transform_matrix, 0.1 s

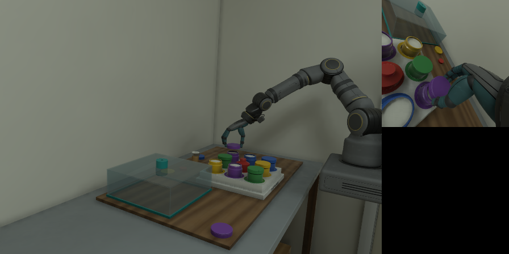R 528 127 131, 0 0 -100, 89 45 0, 50, tips 13 9 105, 18 71 105, 3 71 105. Base. Camera 61 1247 420, 51 -84 -18, -85 -53 4
matrix: -0.447 0.895 0.000 0.528 0.895 0.447 0.002 0.127 0.002 0.000 -1.000 0.131; gripper: 0.050; thumb: 0.013 0.009 0.105; index: 0.018 0.071 0.105; middle: 0.003 0.071 0.105
base: 0.000 0.000 0.000

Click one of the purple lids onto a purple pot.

matrix: -0.447 0.895 0.013 0.528 0.895 0.447 0.015 0.128 0.008 0.019 -1.000 0.124; gripper: 0.035; thumb: 0.018 0.053 0.089; index: 0.017 0.040 0.097; middle: 0.003 0.054 0.101
